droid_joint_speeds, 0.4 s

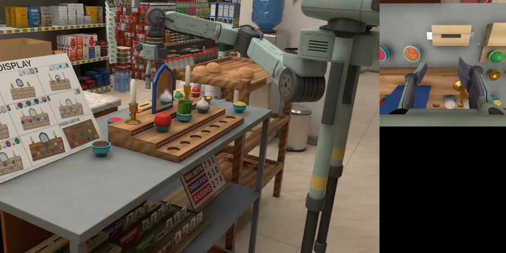R joints 44 104 -81 83 -76 101 42, 783 -6 130, -1 0 -100, -1 -100 0, 70. Torso joints 612. Base. Camera -90 1286 475, 46 -83 -31, -87 -50 5

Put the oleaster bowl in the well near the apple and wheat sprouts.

[-0.39, -0.05, -0.13, -0.02, -0.04, -0.13, 0.33, 0.42, 0.000, 0.000, 0.000, 0.000]
